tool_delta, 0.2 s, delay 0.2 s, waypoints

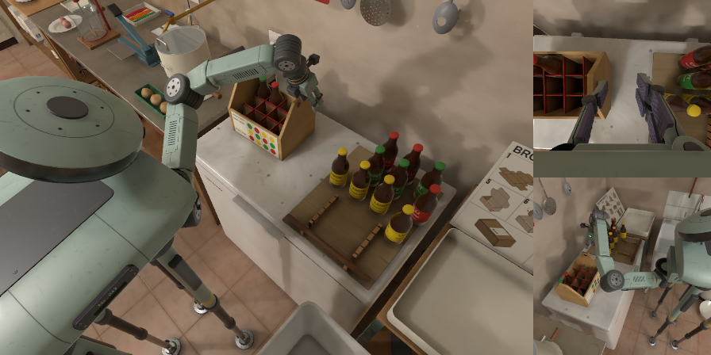R 84 682 799, 28 91 32, 74 1 -67, 46. Base. Camera 945, -7 81 59, 100 8 0

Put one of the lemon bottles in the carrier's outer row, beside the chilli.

R467595504499499501500 B499500500
